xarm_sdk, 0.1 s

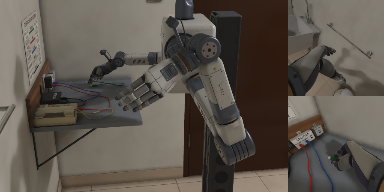R 518 -615 831, 61 30 -73, 44 -90 0, 3, tips 16 34 124, 16 60 125, 6 44 67, -10 41 59, -21 41 54. L 240 502 1167, 72 -39 -57, -43 -90 8, 96, tips 15 12 123, 21 -106 124, 4 -106 125, -13 -107 122, -28 -104 102. Base. Camera 202 1430 1499, 0 -94 -35, -100 0 -2
right.set_servo_cartesian([517.9, -614.7, 831.2, -179.7, -43.0, 26.0])
right.set_gripper_position(24)
right.move_thumb(15.6, 34.4, 123.8)
right.move_index(15.6, 60.4, 124.5)
right.move_middle(6.4, 43.6, 66.8)
right.move_ring(-9.6, 41.0, 59.3)
right.move_little(-21.4, 40.9, 53.6)
left.set_servo_cartesian([240.4, 502.0, 1167.3, 172.2, -54.6, -19.2])
left.set_gripper_position(850)
left.move_thumb(15.0, 12.0, 123.1)
left.move_index(21.1, -105.6, 124.2)
left.move_middle(4.0, -106.2, 125.3)
left.move_ring(-12.6, -106.9, 121.5)
left.move_little(-28.1, -104.4, 102.2)
base.move(0.0, 0.0, 0.0)

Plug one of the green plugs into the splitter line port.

right.set_servo_cartesian([575.4, -621.8, 838.0, -179.7, -43.0, 17.8])
right.set_gripper_position(0)
right.move_thumb(16.6, 38.8, 122.8)
right.move_index(16.6, 55.4, 123.5)
right.move_middle(6.4, 44.6, 65.3)
right.move_ring(-10.1, 41.6, 58.7)
right.move_little(-21.2, 41.0, 53.6)
left.set_servo_cartesian([241.8, 501.6, 1167.4, 172.2, -54.5, -19.2])
base.move(0.1, 0.0, 0.0)
